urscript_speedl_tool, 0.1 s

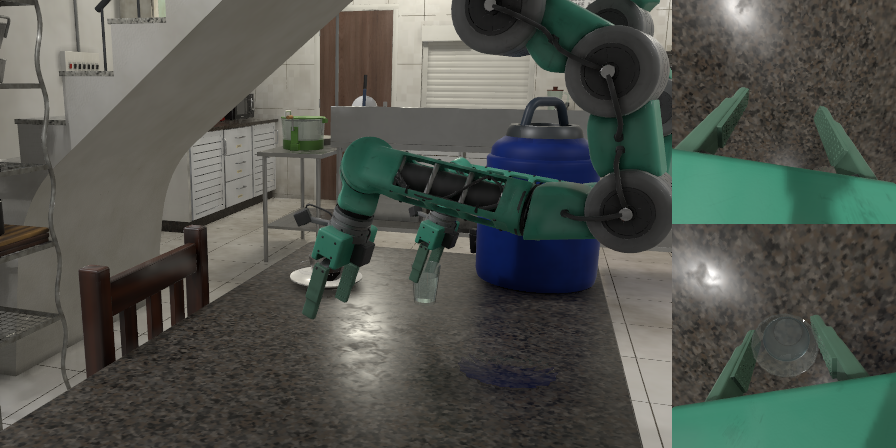R 202 439 1490, -26 95 17, 57 1 82, 67. L -13 358 1054, -26 95 16, 53 0 85, 88. Base. Camera 1283, 0 21 98, 100 -1 0

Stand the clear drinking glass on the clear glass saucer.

speedl(in_tool([0.006, -0.007, -0.049, 0.00, 0.00, 0.00]), a=5) # right
rq_move(114) # right
speedl(in_tool([0.000, 0.000, 0.000, 0.00, 0.00, 0.00]), a=5) # left
rq_move(39) # left
set_base([0.000, 0.000, 0.00])
